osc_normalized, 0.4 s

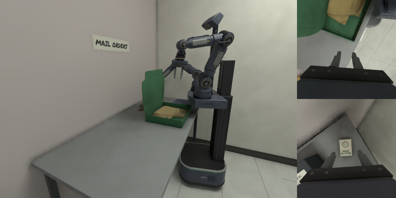R 558 -470 76, 20 -17 -97, -68 -74 -1, 71. L 285 399 403, 9 0 -100, -100 -1 -9, 35. Base. Camera 282 1443 520, 21 -94 -27, -98 -21 -2

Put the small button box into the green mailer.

[0.069, -0.038, -0.284, -0.005, 0.009, -0.023, -0.28, 0.000, 0.000, 0.000, 0.000, 0.000, 0.000, 0.37, 0.000, 0.000, 0.000]
